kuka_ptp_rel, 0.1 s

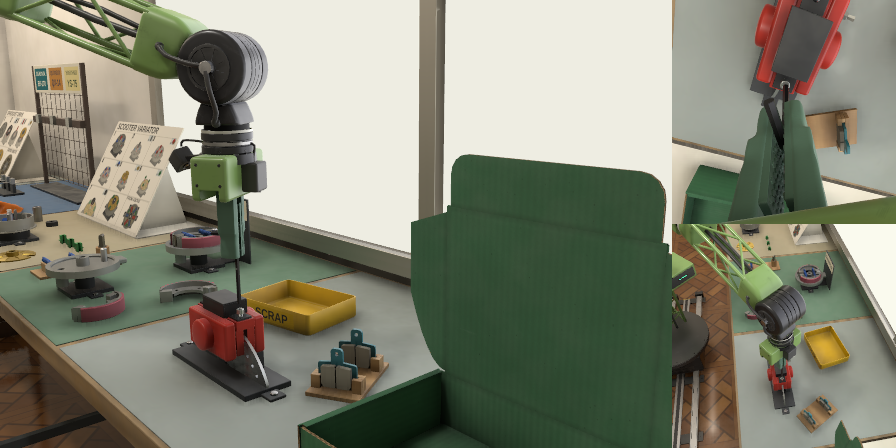R joints 5 46 66 0 69 3, 1024 -91 161, -1 0 -100, 15 99 0, 4. Torso joints 538. Base. Camera 1286 -922 395, -15 97 -21, 99 15 -2

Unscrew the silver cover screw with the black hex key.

PTP_REL {A1 -0.06, A2 0.06, A3 -0.09, A4 0.03, A5 0.01, A6 8.88}
GRIP(0.0)
